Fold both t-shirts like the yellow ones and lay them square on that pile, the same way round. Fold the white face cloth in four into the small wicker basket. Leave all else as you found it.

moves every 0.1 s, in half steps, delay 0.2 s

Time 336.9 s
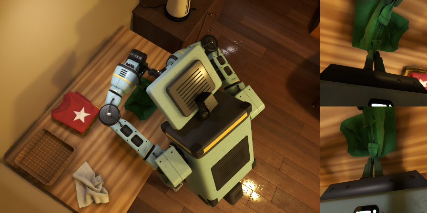C568 R529822392489599503553503585006e589777445 L503822411507599492447497416006e472782346

R495506493502500498500 L495506493502500498500
R491514484507500497500 L489514484507500497500
R490518478509500496500 L484518479509500496500
R490518478509500496500 L486518479507500493500
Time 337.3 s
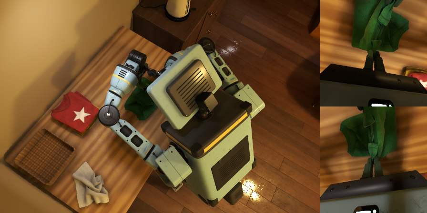C568 R528823392490599504553502585006e587783445 L503823410507599493446498416006e471782345

R489518482507500495500 L488518479507500495500
R489518482507500495500 L487518481507500495500
R491518482509500496500e476484475 L487518481507500495500
R491518482509500496500e480476476 L489518484509500496500
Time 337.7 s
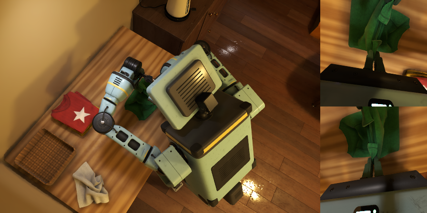C568 R526827387494599510553495585006e581783440 L500827406511599499446505416006e466786338

R493518484507500495500e480486478 L491518484509500496500
R492518486507500495500e479498480 L490520486507500495500
R492518488507500495500e480498478 L490520486507500493500
R494520487509500496500e480500478 L490520486507500493500
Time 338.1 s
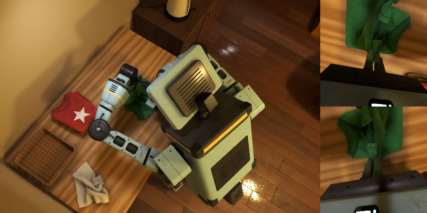C568 R524831383498599516553488584006e576780435 L497831402515599505447512416006e462790331

R494520487509500496500 L492520486509500496500
R494520489507500495500 L492520488509498496500
R494520489507500495500 L492520488507498495500
R494520491507500495500 L494520491507500495500
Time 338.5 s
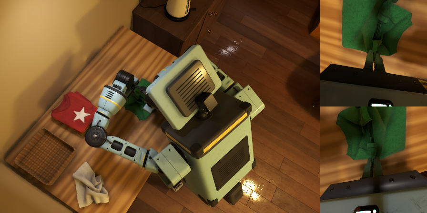C568 R522836381501598522552481583006e571780430 L496836399519598511447519417006e459794324

R496520491509500496500 L494520491509500496500
R496522491509500496490 L494520491509500496500
R496522491507500495500 L494522491507500495500e493508470
R497520493507500495500e485520483 L495522493507500495500e495510473
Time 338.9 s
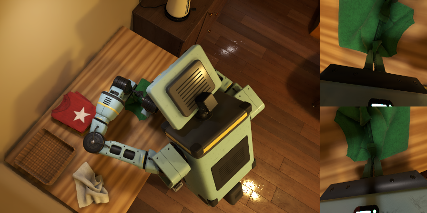C568 R521840379505596528551474582006e567782425 L494840397522596517449526418006e457798318

R499514496 L497514495
L498506498502500498500
L500500500
hold
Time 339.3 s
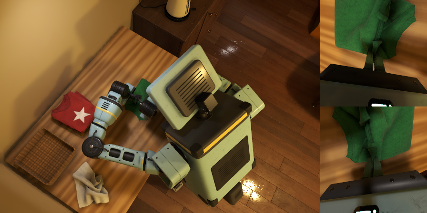C568 R521844377508595531551469581005e564785421 L493844396525595520449531419006e456801313

hold
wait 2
Re498524502
Re497540504
R500502500e498540502
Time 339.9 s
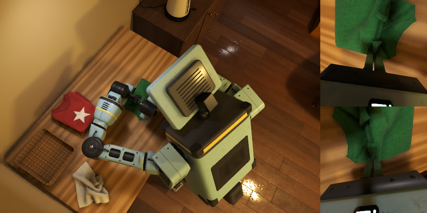C568 R521844377507595531551469581005e564785421 L493844396525595521450531419006e456801312

R499506496e497518495 L497504495
R496514491e494500489 L494514491
R494516491 L494516491
R494510491500500500515 L495512493500500500506
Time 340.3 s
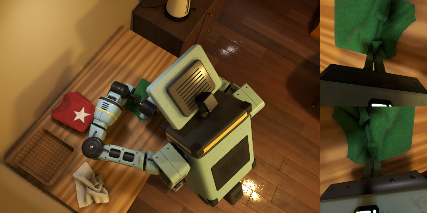C568 R520845377507595531551470581005e563792422 L493845395525595521450531419006e455801312

R497504495500500500507
hold
R500500500500500500497
R500500500500500500494
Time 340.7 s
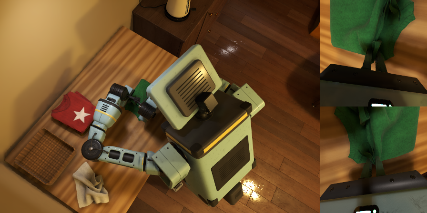C568 R519847375508595531551469580012e562792420 L492847394525594521450531419012e455802310

R500500500500500500503
hold
hold
hold
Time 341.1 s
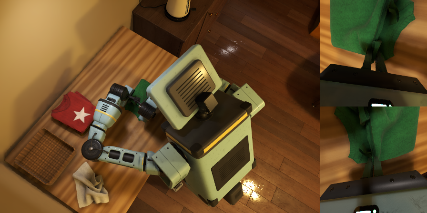C568 R519847375508595531551469580011e562792420 L492847394525595521450531419012e455802310

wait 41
R500500500500500500511 L500500500500500500511
hold
hold
hold
hold
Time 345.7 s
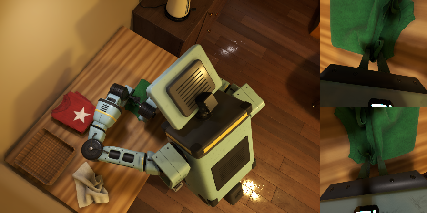C568 R519847375508595531551469580023e562792420 L492847394525595521450531419023e455802310

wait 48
R498500498496500501500 L499500496495500503500
R497500493491500504500e504492509 L495500493491500506500
R494502489488500508500e506484509 L492502490489500506500
R490504486488500508500e505488507 L491504484489500506500
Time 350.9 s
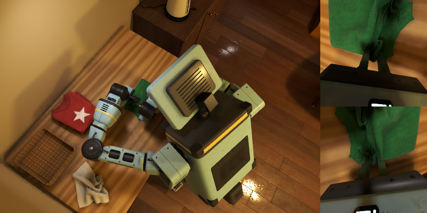C568 R519847375507595529551471581023e562792420 L492847393524595519449528419023e455801311

R489506482488500508500e503498505 L489504482488500508500
R490508480489500506500 L490508480486500508500
R487504481488500508500 L487504481488500508500
R487504481488500508500 L489506482488500508500
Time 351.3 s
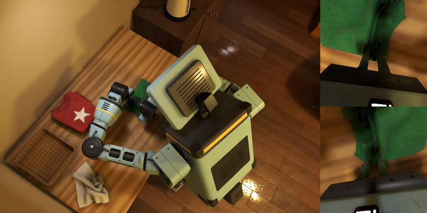C568 R517848372501598521552481583023e563790421 L489848390519598510448519417023e455800312

R491502484488500508500 L491502484488500508500
R494502489488500508503 L492500488489500506503
R495498493491500506500 L495498493491500504500
R497494495493500503506 L499494496493500503503
